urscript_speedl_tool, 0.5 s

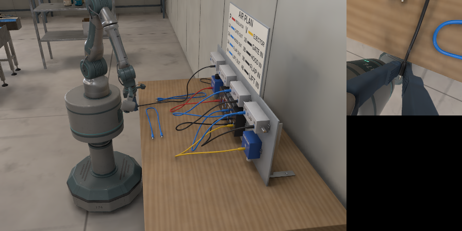R -230 871 1597, 7 97 25, 16 23 -96, 10. Base. Camera 1663, -1 50 87, 100 1 0

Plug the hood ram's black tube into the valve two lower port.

speedl(in_tool([-0.033, 0.000, 0.003, -0.01, -0.02, 0.00]), a=5)
rq_move(234)
set_base([0.000, 0.000, 0.000])
